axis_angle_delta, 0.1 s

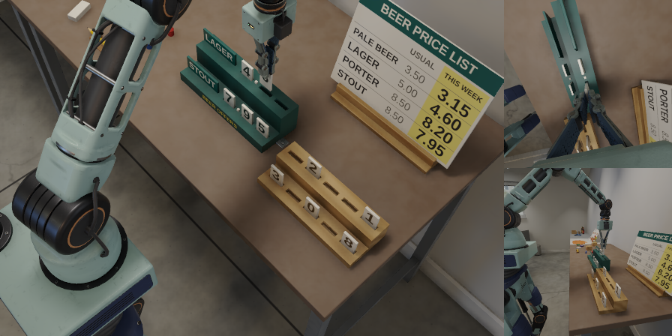R 574 121 164, 0 -1 -100, 100 -1 0, 5. Base. Camera -56 -502 1145, 37 39 -84, 74 -67 1

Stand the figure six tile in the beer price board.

position: 0.0 -0.1 -0.9; rotation: 0.75 -0.66 -0.02 0.3; gripper: 0.0
